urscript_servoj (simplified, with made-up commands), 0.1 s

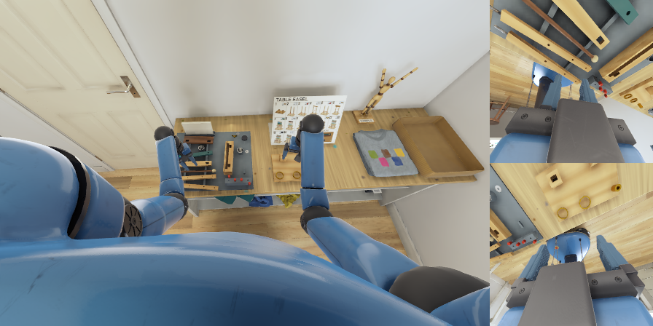R joints -11 22 92 0 -114 11, 544 -124 1012, 0 0 -100, 0 -100 0, 94. L joints 30 15 80 13 -107 15, 456 376 905, -7 -28 -96, 68 -71 16, 37. Torso joints 801. Base. Camera 94 14 1708, 47 10 -88, 21 -98 0
right: servoj([-0.1954, 0.3762, 1.6118, 0.0000, -1.9883, 0.1954])
right: rq_move(0)
left: servoj([0.5188, 0.2648, 1.4036, 0.2217, -1.8664, 0.2678])
left: rq_move(154)
set_torso([0.801])
set_base([0.000, 0.000, 0.0000])

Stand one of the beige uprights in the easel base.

left: servoj([0.5509, 0.2588, 1.3614, 0.2677, -1.8650, 0.3754])
